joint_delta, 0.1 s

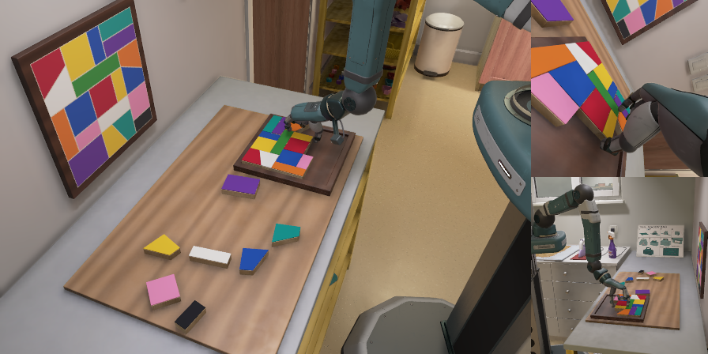R joints 42 63 117 -51 -25, 438 -343 53, 3 -37 -93, 92 -36 17, 41, tips 15 8 124, 15 85 125, 6 44 74. Torso joints 763. Base. Camera 492 621 746, 3 -75 -66, -100 -5 0

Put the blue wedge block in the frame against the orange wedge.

R498474519511504497t500504500i500497500m500500500 B500500500
